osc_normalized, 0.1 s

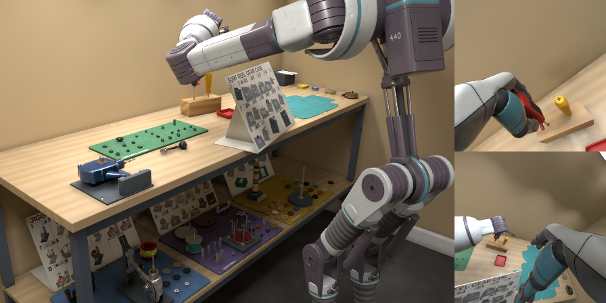R 597 67 567, 0 0 -100, 100 0 0, 119, tips 21 -14 152, 30 130 154, 6 130 155. L 887 263 208, 0 2 -100, -94 -33 0, 36, tips 22 -29 153, 29 -85 154, 6 -85 154. Base. Camera -923 989 584, 83 -42 -37, -44 -90 3

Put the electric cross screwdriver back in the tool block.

[0.000, 0.000, 0.000, 0.000, 0.000, 0.000, -1.00, 0.000, 0.000, 0.000, 0.000, 0.000, 0.000, 0.000, 0.000, 0.000, 0.001, 0.003, -0.074, 0.000, 0.000, 0.000, 0.65, 0.000, 0.000, 0.000, 0.000, 0.000, 0.000, 0.000, 0.000, 0.000, 0.000, 0.000, 0.000]
